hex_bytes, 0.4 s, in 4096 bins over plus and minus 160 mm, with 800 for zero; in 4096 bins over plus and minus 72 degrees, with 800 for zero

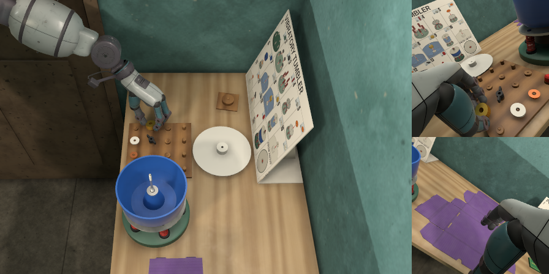R -201 891 94, 0 100 -1, 100 0 8, 119, tips 21 -14 152, 30 130 154, 6 130 154. L -133 1065 761, 6 98 -20, -95 12 29, 23, tips 22 -34 154, 34 -80 155, 9 -76 155. Base. Camera 1098, 3 83 55, 100 -3 0

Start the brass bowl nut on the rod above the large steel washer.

8008008008008008000008008008008008008008008008008147F5799800800800F088057C37F07FC81E7F68018207F4800800800
